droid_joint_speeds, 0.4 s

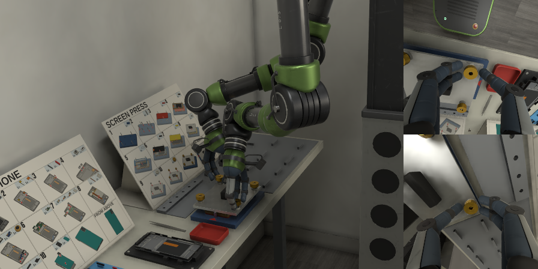R joints -27 10 63 29 -101 47, 392 -5 866, 0 0 -100, 93 -37 0, 29, tips 0 -24 145, 12 22 147, -12 23 147. L joints -41 -14 90 -27 -106 -42, 276 118 868, 0 0 -100, -12 99 0, 30, tips 0 24 146, 12 -23 147, -12 -23 146. Torso joints 843. Base. Camera -354 1346 1599, 47 -80 -36, -87 -48 -8

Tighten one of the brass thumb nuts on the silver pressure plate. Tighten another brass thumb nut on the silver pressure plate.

[0.00, 0.00, 0.00, 0.00, 0.00, 0.00, 0.82, 0.000, 0.009, 0.000, 0.000, -0.011, 0.002, 0.000, -0.012, 0.000, 0.00, 0.01, -0.01, 0.00, 0.00, 0.00, 0.82, 0.000, -0.012, 0.000, 0.000, 0.012, 0.000, 0.000, 0.011, 0.003, 0.000, 0.000, 0.000, 0.000]
